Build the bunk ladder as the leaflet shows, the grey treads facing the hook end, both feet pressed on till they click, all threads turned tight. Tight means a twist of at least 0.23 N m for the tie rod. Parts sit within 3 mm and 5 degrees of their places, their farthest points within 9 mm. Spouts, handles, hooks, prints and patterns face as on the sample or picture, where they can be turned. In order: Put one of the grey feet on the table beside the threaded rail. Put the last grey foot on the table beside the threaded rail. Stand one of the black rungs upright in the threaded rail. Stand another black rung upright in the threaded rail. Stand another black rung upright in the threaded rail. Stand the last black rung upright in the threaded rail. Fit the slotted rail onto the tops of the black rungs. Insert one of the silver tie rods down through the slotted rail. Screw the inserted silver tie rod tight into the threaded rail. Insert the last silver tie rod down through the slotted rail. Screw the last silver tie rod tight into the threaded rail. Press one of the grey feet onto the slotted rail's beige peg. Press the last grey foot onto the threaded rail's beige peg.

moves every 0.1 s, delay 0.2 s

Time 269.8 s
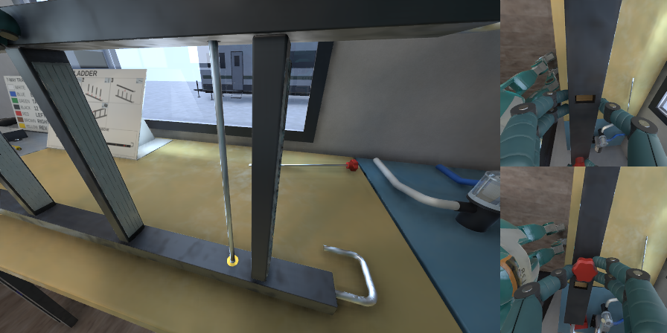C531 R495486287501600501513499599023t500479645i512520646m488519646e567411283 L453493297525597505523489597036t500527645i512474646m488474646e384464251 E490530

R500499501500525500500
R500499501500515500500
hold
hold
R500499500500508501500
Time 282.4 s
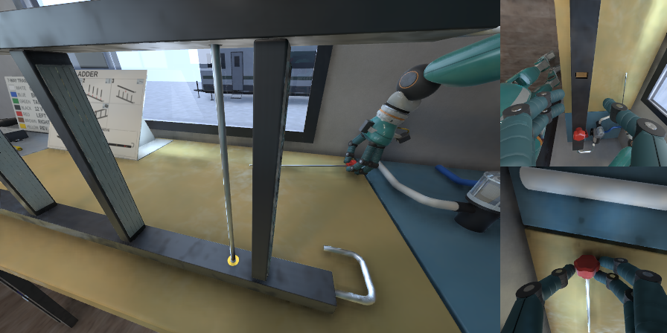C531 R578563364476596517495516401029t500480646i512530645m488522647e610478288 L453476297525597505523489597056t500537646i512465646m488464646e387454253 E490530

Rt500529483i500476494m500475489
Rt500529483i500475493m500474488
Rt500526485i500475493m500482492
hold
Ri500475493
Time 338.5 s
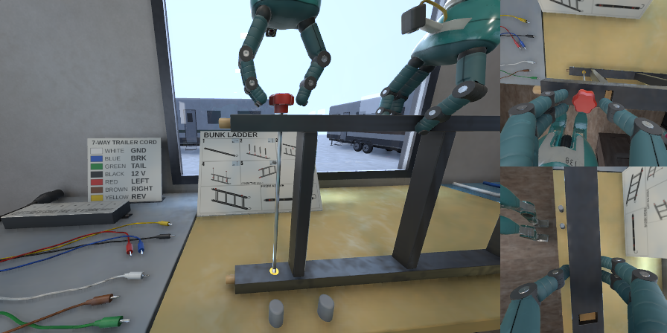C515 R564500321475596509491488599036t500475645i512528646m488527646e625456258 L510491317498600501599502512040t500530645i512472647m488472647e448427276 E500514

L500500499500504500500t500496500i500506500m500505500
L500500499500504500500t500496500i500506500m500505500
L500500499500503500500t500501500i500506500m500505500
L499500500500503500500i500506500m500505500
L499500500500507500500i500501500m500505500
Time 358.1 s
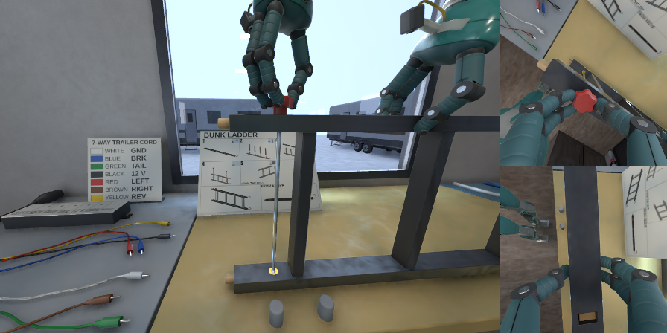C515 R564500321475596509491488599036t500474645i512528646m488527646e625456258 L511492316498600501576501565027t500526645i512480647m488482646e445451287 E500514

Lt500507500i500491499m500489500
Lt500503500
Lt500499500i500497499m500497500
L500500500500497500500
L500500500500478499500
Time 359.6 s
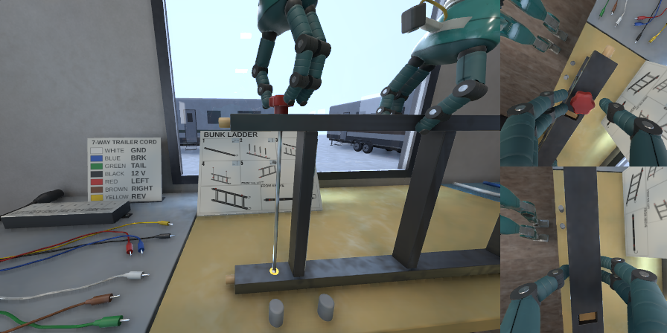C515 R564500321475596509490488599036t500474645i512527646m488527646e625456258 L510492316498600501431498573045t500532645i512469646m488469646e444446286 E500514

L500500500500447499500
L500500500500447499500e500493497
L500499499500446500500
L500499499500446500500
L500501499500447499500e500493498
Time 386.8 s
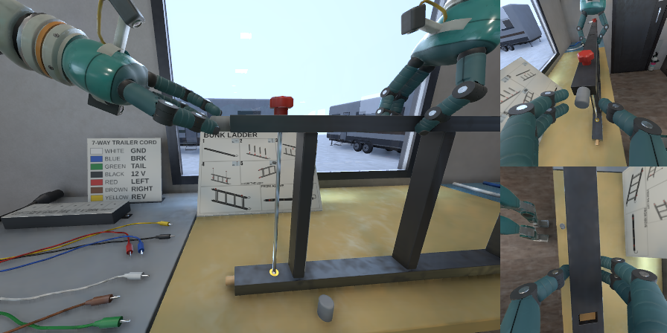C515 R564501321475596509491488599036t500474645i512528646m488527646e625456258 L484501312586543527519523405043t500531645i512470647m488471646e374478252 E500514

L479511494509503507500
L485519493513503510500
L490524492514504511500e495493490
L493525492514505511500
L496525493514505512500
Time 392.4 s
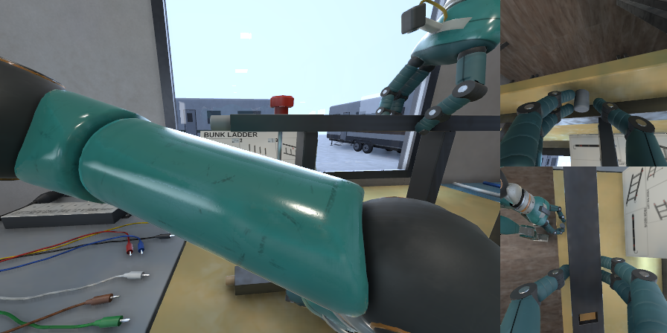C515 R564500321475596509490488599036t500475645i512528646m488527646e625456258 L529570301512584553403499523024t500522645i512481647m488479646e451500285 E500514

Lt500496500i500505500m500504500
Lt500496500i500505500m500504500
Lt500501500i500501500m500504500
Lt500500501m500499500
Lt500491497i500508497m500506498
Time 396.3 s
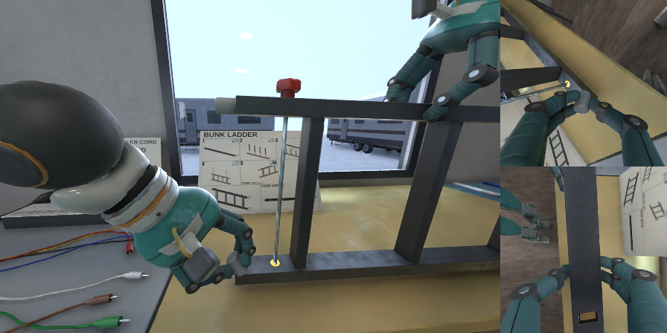C515 R566496321473596509491488599036t500474645i512528646m488527646e625455257 L492551302548580536437560450012t500515644i512487646m488484646e390501265 E500514

L479497501489491489500
L479498502489491490500
L479498502488491490500
L479500502488491490500
L479502503488491490500
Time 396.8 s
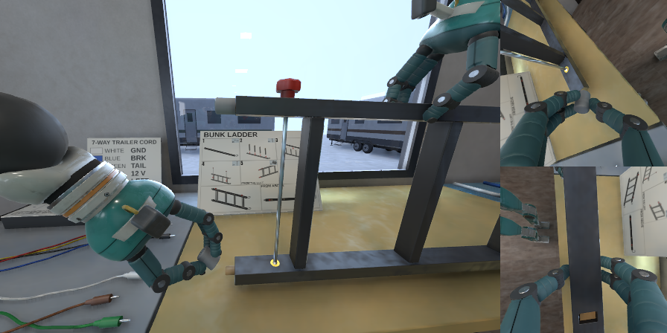C515 R566496321473596509491488599036t500474645i512528646m488527646e625455257 L481550302558576529460557428012t500515644i512487646m488484646e379497255 E500514

L480504505487491490500
L481506506487491491500e491493490
L485508507487492491500
L491510507487492491500
L499512507487492491500
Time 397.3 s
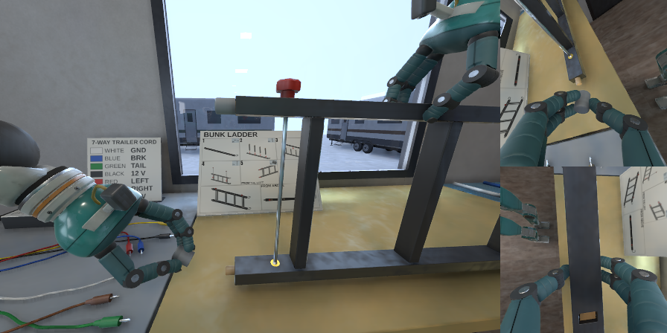C515 R566496321473596509491488599036t500474645i512528646m488527646e625455257 L471552305567571522483542411011t500515644i512487646m488484646e373494248 E500514

L505514506486492492500
L508515506485492492500
L510515507485492492500
L511515506485493492500
L511515506485493493500
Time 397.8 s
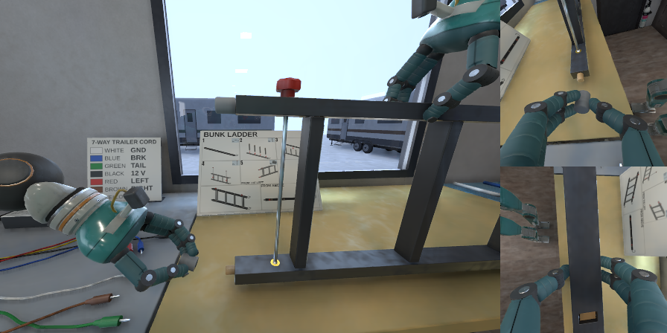C515 R566496321473596509491488599036t500474645i512528646m488527646e625455257 L473560309575565514503518402011t500515644i512487646m488484646e378503250 E500514

L511515506485493493500
L511514505486494494500
L507509503492496496500
hold
hold
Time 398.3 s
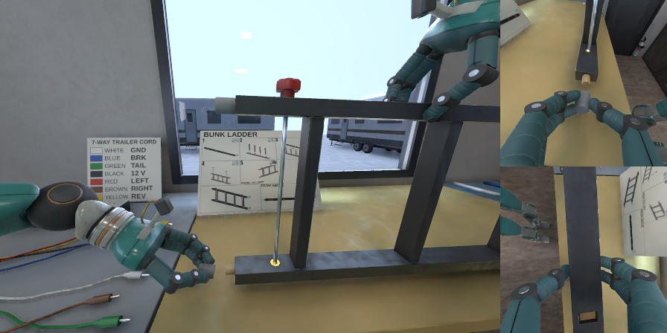C515 R566496321473596509491488599036t500474645i512528646m488527646e625455257 L479567311581558508515492401011t500515644i512487646m488484646e384512253 E500514

hold
hold
Ri500473490
hold
R500495498 L499499499
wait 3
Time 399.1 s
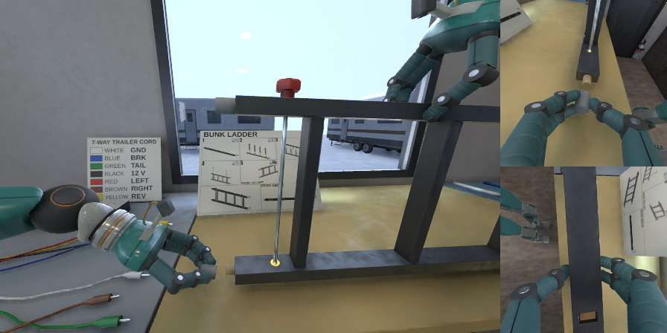C515 R566496321473596509491488599036t500474645i512528646m488527646e625455257 L479567311581558508515493401011t500515644i512487646m488484646e384512252 E500514

L502499499496498496500
L505499498492495492500
R500495499 L506499498491494490500
L506499498492495491500
L506499499495497495500
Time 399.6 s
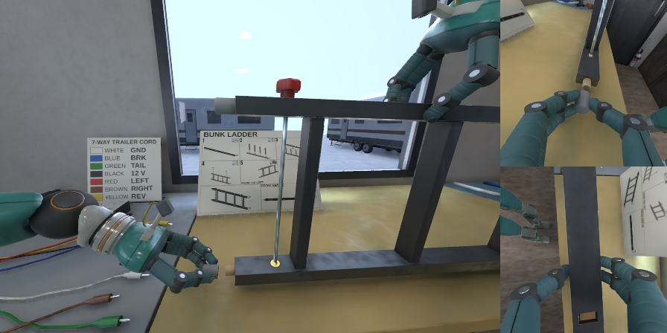C515 R566496321473596509491488599036t500474645i512528646m488527646e625455257 L481566311586551508519482404011t500515644i512487646m488484646e385516251 E500514

L507499500
L506500500
L505500499e503498503
L504500499t500479490m500521491e502498503
R499494499501500501500 Le501499502
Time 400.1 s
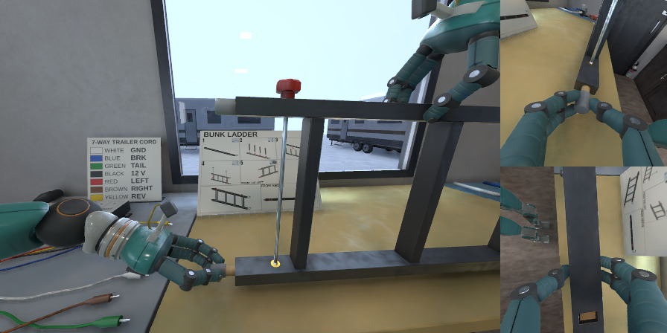C515 R566497321473596509491489599036t500474645i512528646m488527646e625455256 L484566311588547508521477405011t500515644i512487646m488484646e387518251 E500514

L502500499500500499500
hold
hold
hold
L496500499
L493500498
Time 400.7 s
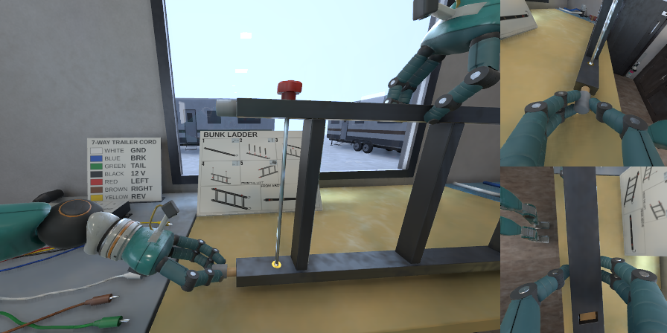C515 R566497321473596509491488599036t500474645i512528646m488527646e625455256 L484566311588547508521477405011t500515644i512488646m488485646e387518251 E500514

L495500498499500501500
L500501498498499501500
R500494499 L504501499
L505500500
L506499500500500500500
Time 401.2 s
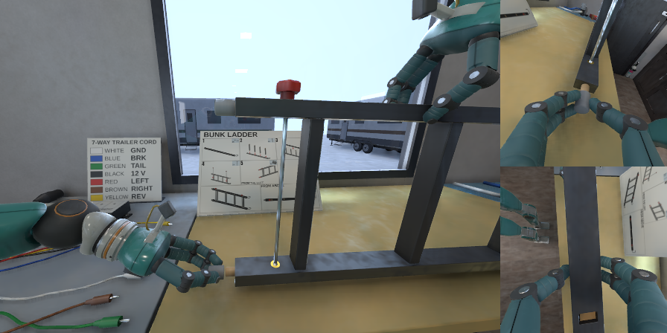C515 R566497321472596509491488599036t500474645i512528646m488527646e625455256 L483567311588548508522475406011t500515644i512488646m488485646e387517251 E500514

L507499500
hold
hold
hold
L499499498
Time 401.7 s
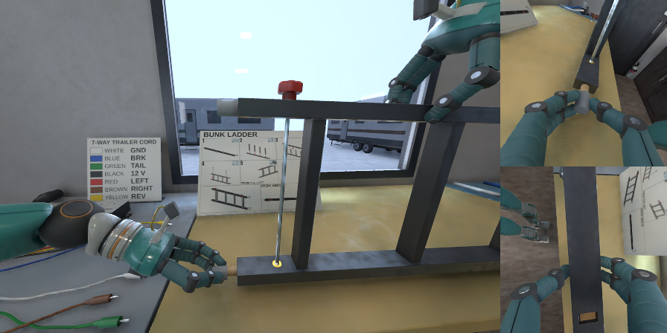C515 R566497321473596509491488599036t500474645i512528646m488527646e625455256 L485567311587548508522475406011t500515644i512488646m488485646e387517251 E500514

L495499498
L496498500501500502500
L499498501501501504500
L503499501
L505500500
L507499500
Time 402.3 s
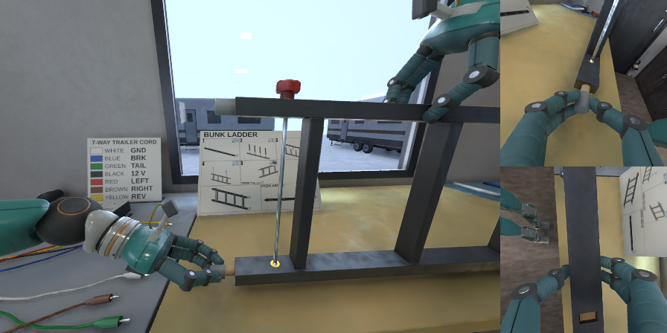C515 R566497321472596509491488599036t500474645i512528646m488527646e625455256 L484567311586551507522476405011t500515644i512488646m488485646e387516252 E500514

L506499500
hold
hold
L500500499
hold
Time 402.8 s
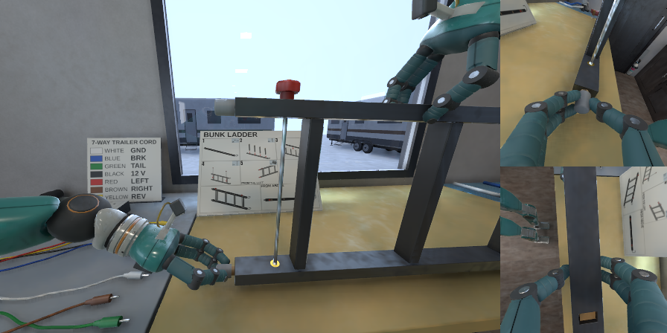C515 R566497321472596509491488599036t500474645i512528646m488527646e625455256 L486567311586551507522476405011t500515644i512488646m488485646e388516254 E500514

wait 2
L503500500
L506500500
L507500500
L507500500
L508499500
L509498500
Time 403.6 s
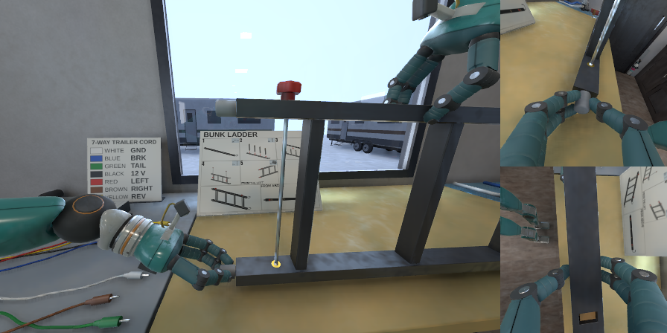C515 R566497321473596509491488599036t500474645i512528646m488527646e625455256 L488567312586551507522476405011t500515644i512488646m488485646e389516255 E500514

L510498500
L511498500
L512497499
L514497499
L515496499
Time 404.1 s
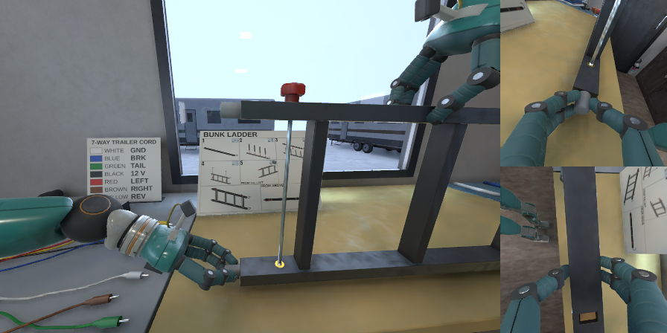C515 R567497321473596509492489599036t500475645i512528646m488527646e626455256 L490568312585552508523476406011t500515644i512488646m488484646e390517256 E500514

L515496499t500478489m500519493e507499508
L513495500
L510494500
L505494499
L501494498
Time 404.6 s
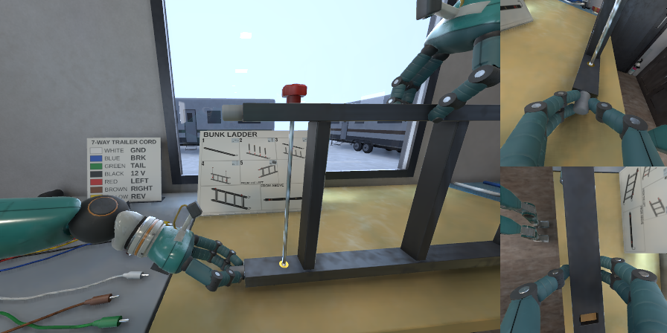C515 R568496321473596509492488599036t500475645i512528646m488527646e626455256 L492568312585552508523476406011t500514644i512487646m488483647e391516257 E500514

L497495498
L496496498
L495497498
L494497498
L495498498
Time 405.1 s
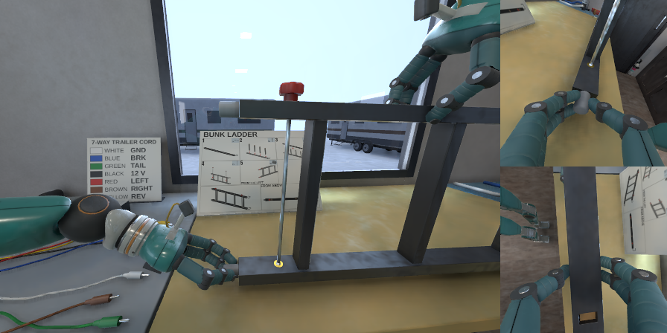C515 R566497321473596509492488599036t500475645i512528646m488527646e625455256 L489567312586551508522476405011t500514644i512487646m488483647e389516255 E500514

hold
hold
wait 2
L497499500
L493499499
L491500499
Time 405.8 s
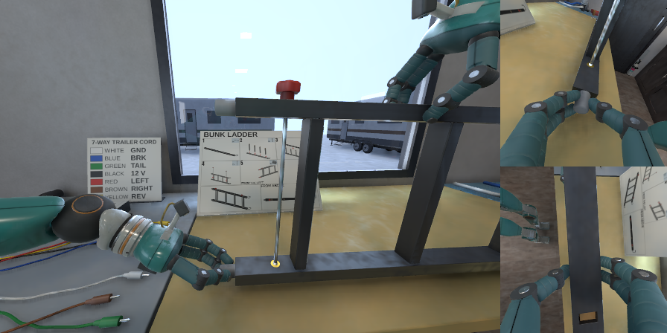C515 R565496321472596509491488599036t500475645i512528646m488527646e625455256 L488566312586551507522476405011t500514644i512487646m488484647e389516254 E500514

L489500499
L488501499
R504496499501500499500 L487501499
hold
hold
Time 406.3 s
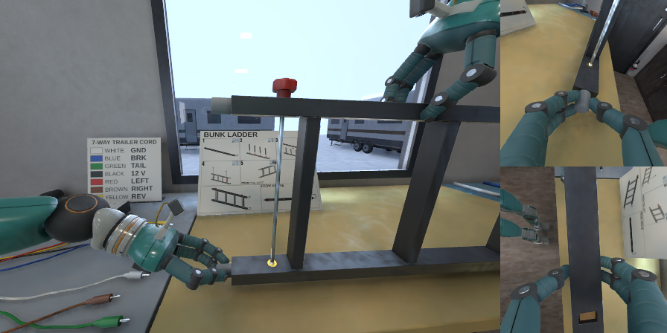C515 R564496320472595509491488599036t500475645i512528646m488527646e625455257 L486566311586550507521476405011t500515644i512488646m488485647e387516253 E500514

Lt500477488i500518492m500518492
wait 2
L493502500
L496501500
L498501500499499501500
L501501500499499501500
R506496500 L502501500499499501500
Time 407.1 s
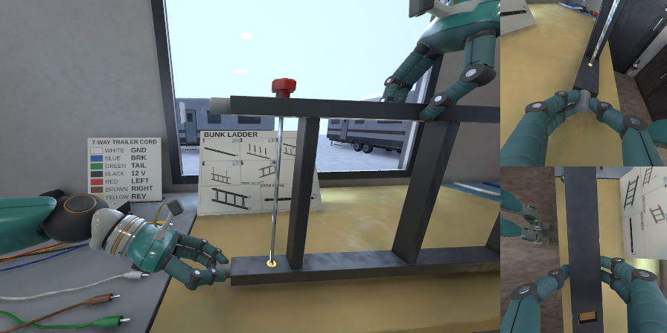C515 R564496320472596509491488599036t500475645i512528646m488527646e625455257 L486566311586550507522476406011t500515644i512488646m488485647e388516253 E500514

L503500500
L504500499
L505499499499500500500
L506499500498499500500
L507498500
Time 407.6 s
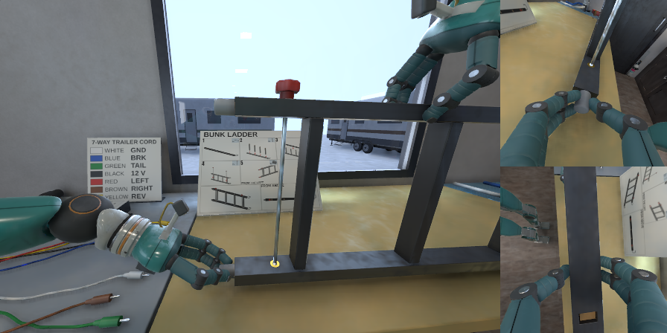C515 R566496321473596509491488599036t500475645i512528646m488527646e625455256 L488566311586551508523475406011t500515644i512488646m488484647e388516254 E500514

L509498499
L510498499499500499500
L511497499
L511497499499500499500
hold
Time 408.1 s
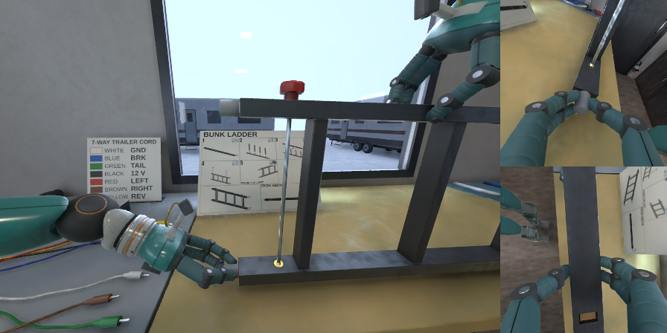C515 R567497321473596509492488599036t500475645i512528646m488527646e625455256 L490567312585551508525473407011t500514644i512488646m488483647e389516255 E500514

hold
L504496498500501499500
L500496498m500521491e499496501
L497497498
L495497498
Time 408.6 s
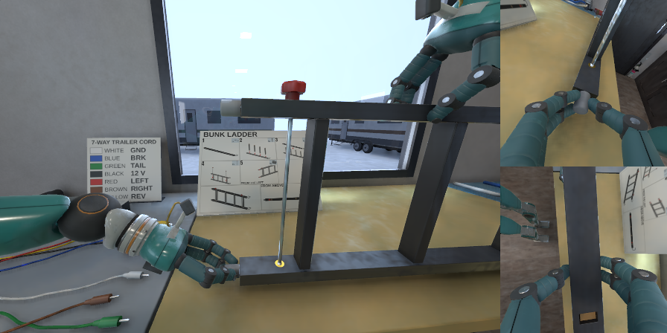C515 R567496321473596509492488599036t500475645i512528646m488527647e625455256 L490566311585552508525472407011t500514644i512487646m488483647e389515256 E500514

L493498498
L491499499
L489500498
L488500499
L490500500
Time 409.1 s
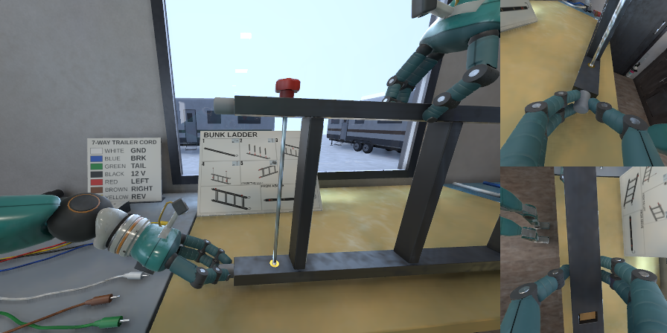C515 R565496320472596509491488599036t500475645i512528646m488527646e625455257 L487566311586550507524472407011t500514644i512488647m488484647e387515254 E500514

hold
hold
L496500500
L499500500t500483492i500514494m500515494
Lt500494498i500505498m500505498
L498500500t500501500i500499500m500499500
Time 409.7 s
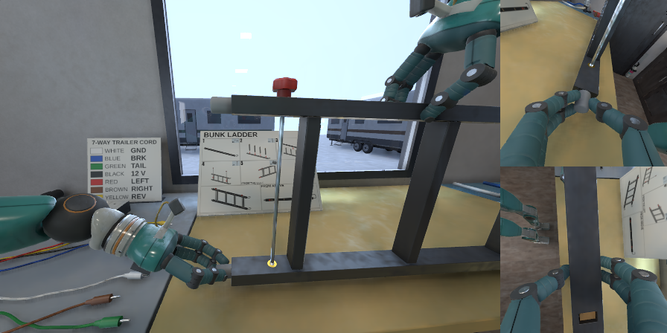C515 R564496320472596509491488599036t500475645i512528646m488527646e625455257 L486566311586550507524472407011t500514644i512488646m488484647e387515254 E500514

Lt500502500i500498500m500498500
Lt500503500i500497500m500497500
Lt500504500i500496500m500496500
Lt500513500i500486500m500489499
Lt500512501i500486500
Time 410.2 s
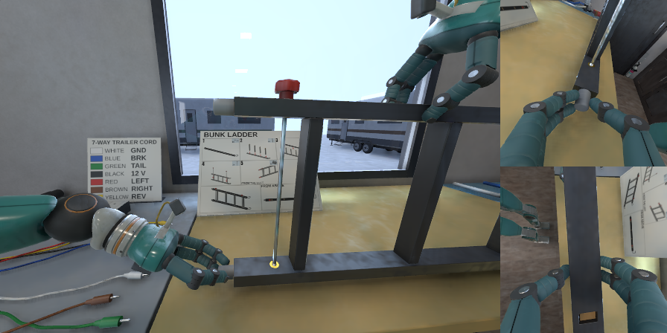C515 R565497320473596509491488599036t500475645i512528646m488527647e625455256 L486566311586551507525472407017t500517645i512485647m488481647e387515254 E500514

Li500488500
Lt500505501
Lt500502500
hold
hold
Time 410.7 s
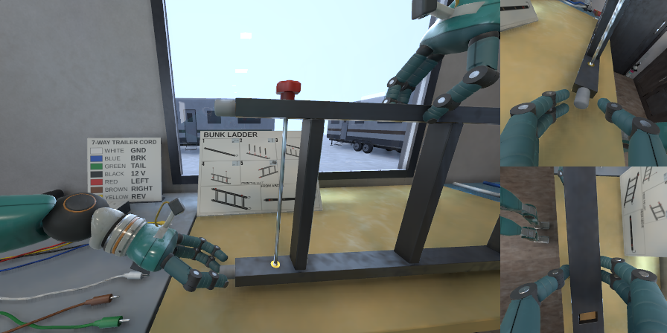C515 R566497321473596509491488599036t500475645i512528646m488527647e625455256 L486566311586551507525472407043t500531646i512470647m488470646e387515254 E500514

hold
L489497499
L478493497
L474491495
L476489493
R499496499 L480484487
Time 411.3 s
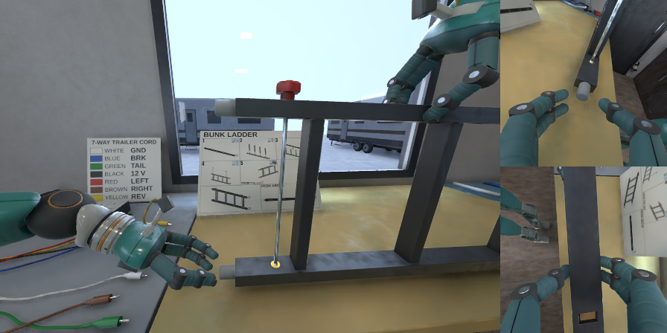C515 R566497321473596509491488599036t500475645i512528646m488527647e625455256 L479563310586551508525472407043t500531645i512470647m488470646e383513250 E500514

R498498499 L484478481
R498499499501500499500 L487475477e480476484
R498499499 L489473476e481474485
R498499499501500499500 L491473475
R498501498 L492476476
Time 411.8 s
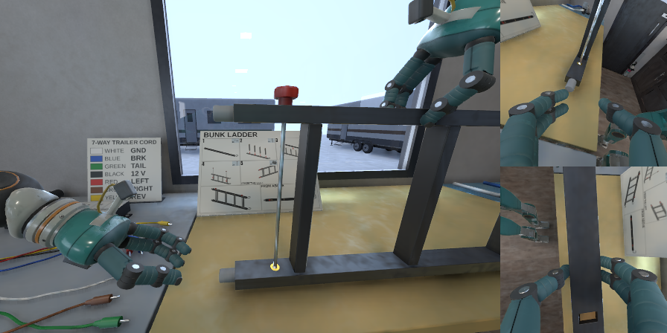C515 R565498321474596509491488599036t500475645i512528646m488527647e625455257 L470552300586551508525472407043t500531645i512470647m488470646e372502241 E500514

R498499498 L495484486
R498499498501500499500 L498495495
hold
hold
hold
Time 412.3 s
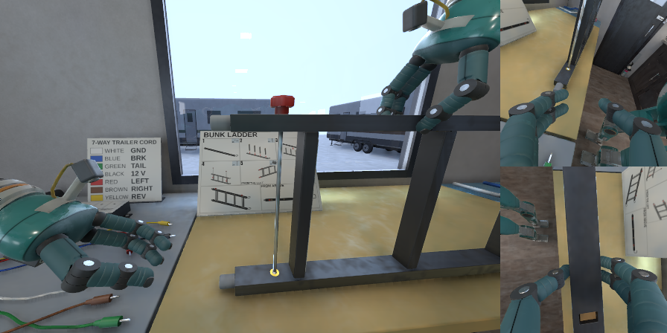C515 R564500320475596510491488599036t500475645i512528646m488527647e625456257 L468545294586551508525472407043t500531645i512470647m488470646e368496236 E500514

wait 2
R499501500500500500500t500526489i500479493m500479493
Rt500509497i500493498m500493498
Rt500499500i500501500m500501500
Rt500498500i500502500m500502500
Rt500497500i500503500m500503500 L500499500
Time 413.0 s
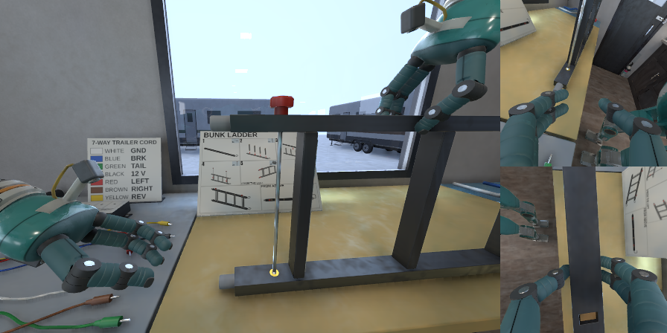C515 R564500321475596509491488599038t500474645i512529646m488528647e625456258 L468545294586551507525472407043t500531645i512470647m488470646e369496237 E500514

Rt500496500i500504500m500504500
Rt500486500i500512500m500512500
Rt500485500i500512500m500512500
Ri500509500
Rt500494500
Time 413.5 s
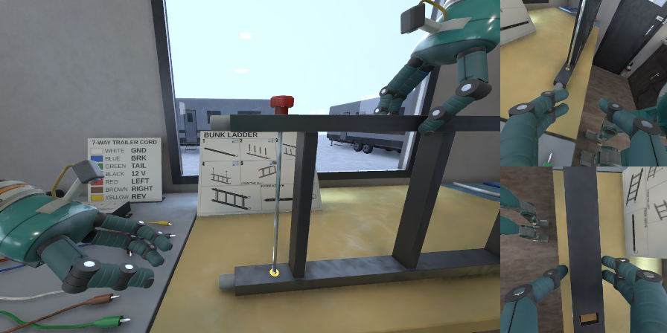C515 R563500321475596509491488599054t500465645i512536647m488536647e625456258 L468545294586551507525472407043t500531645i512470647m488470646e369496237 E500514

hold
hold
R500497499
R500488499
R500478500
R501474500
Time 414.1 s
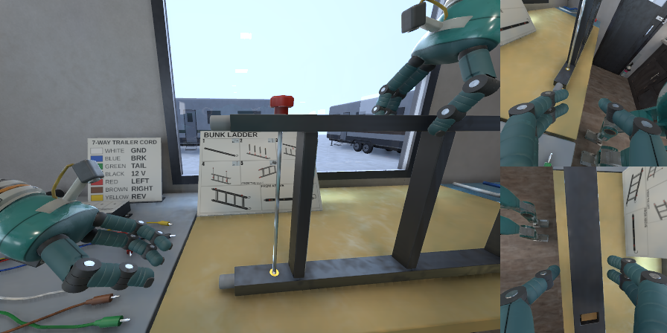C515 R564500320475596509491488599069t500456645i512542647m488543647e625456258 L468545294586551508525472407043t500531645i512470647m488470646e369496237 E500514

R502474498
R508475495
R516476492
R523479489
R525483488
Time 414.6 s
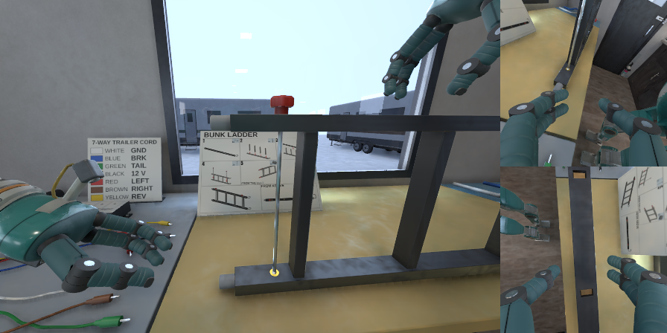C515 R567485318475596509491488599069t500456645i512542647m488543647e625451256 L468545294586551508525472407043t500531645i512470647m488470646e369496237 E500514

R516490491
hold
R500500500
hold
hold
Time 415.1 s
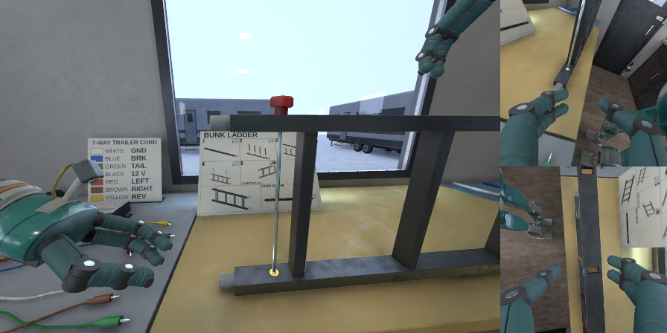C515 R574480315475596509491488599069t500456645i512542647m488543647e627450251 L468545294586551508525472407043t500531645i512470647m488470646e369496237 E500514

hold
hold
hold
hold
hold
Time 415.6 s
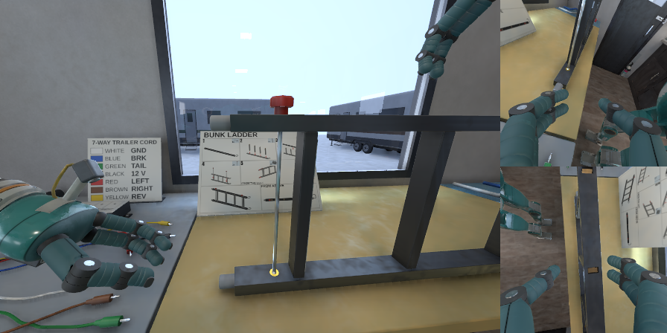C515 R574480315475596509491488599069t500456645i512542647m488543647e627450251 L468545294586551508525472407043t500531645i512470647m488470646e369496237 E500514

hold
hold
hold
hold
hold
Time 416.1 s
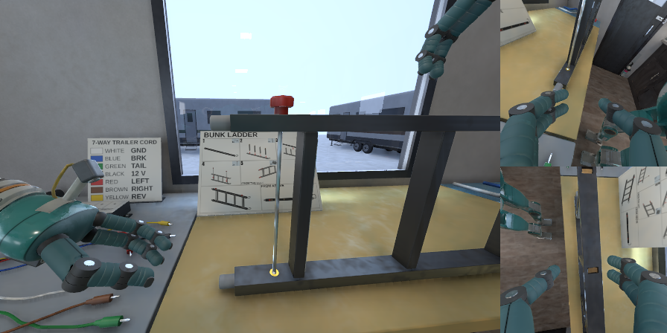C515 R574480315475596509491488599069t500456645i512542647m488543647e627450251 L468545294586551508525472407043t500531645i512470647m488470646e369496237 E500514

done
